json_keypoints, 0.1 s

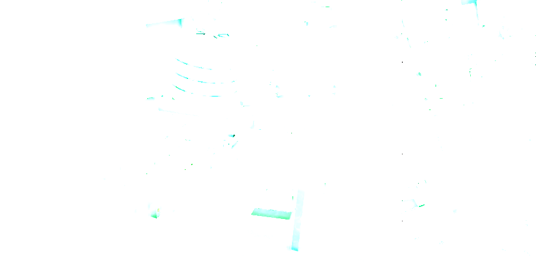R 431 -89 179, 0 0 -100, 0 -100 0, 128. L 358 337 83, 0 0 -100, -89 -45 0, 13. Base. Camera -231 837 403, 73 -58 -36, -62 -79 1
{"right": {"points": [431.7, -89.4, 299.0, 431.6, -15.4, 179.0, 431.4, -163.4, 179.0]}, "left": {"points": [357.9, 337.6, 203.1, 343.1, 330.1, 83.1, 372.6, 344.8, 83.1]}, "base": [0.0, 0.0, 0.000]}

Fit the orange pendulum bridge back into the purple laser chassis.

{"left": {"points": [357.8, 337.5, 203.1, 343.1, 330.1, 83.1, 372.6, 344.8, 83.1]}, "base": [-0.1, 0.0, 0.000]}
